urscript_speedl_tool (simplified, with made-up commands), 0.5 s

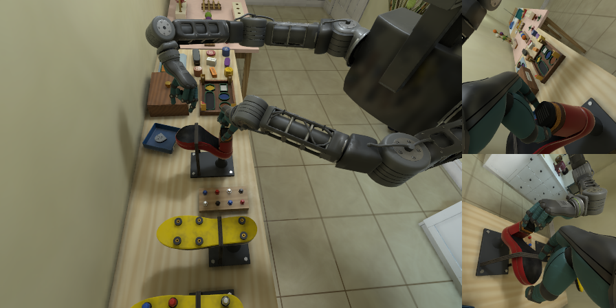R -133 534 603, -19 92 -33, 86 0 -50, 36, tips 14 11 124, 15 82 126, 6 43 74, -10 40 66. L 10 601 549, -38 92 -2, 8 1 -100, 24, tips 15 -20 125, 15 -72 125, 6 -45 62, -11 -43 55. Base. Camera 804, 5 80 60, 100 -6 0

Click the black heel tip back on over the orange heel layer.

right: speedl(in_tool([0.000, 0.000, 0.000, 0.00, 0.00, 0.00]), a=5)
right: rq_move(158)
right: set_thumb([0.000, 0.000, 0.000])
right: set_index([0.000, 0.000, 0.000])
right: set_middle([0.000, 0.000, 0.000])
right: set_ring([0.000, 0.000, 0.000])
left: speedl(in_tool([0.001, 0.000, 0.001, 0.00, 0.00, 0.00]), a=5)
left: rq_move(166)
left: set_thumb([-0.001, 0.042, 0.004])
left: set_index([-0.004, -0.042, 0.005])
left: set_middle([0.000, 0.000, 0.004])
left: set_ring([0.000, 0.002, 0.003])
set_base([0.000, 0.000, 0.000])
